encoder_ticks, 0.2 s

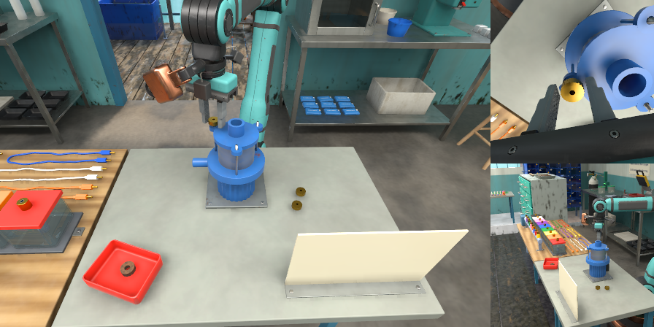R joints 20 -27 118 0 89 10, 357 -107 220, -1 0 -100, 50 87 0, 35. Camera 927 -60 582, -75 4 -66, 4 100 2
2273,1736,3396,2046,3063,2164,35

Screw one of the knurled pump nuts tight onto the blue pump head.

2276,1734,3398,2049,3058,1728,35
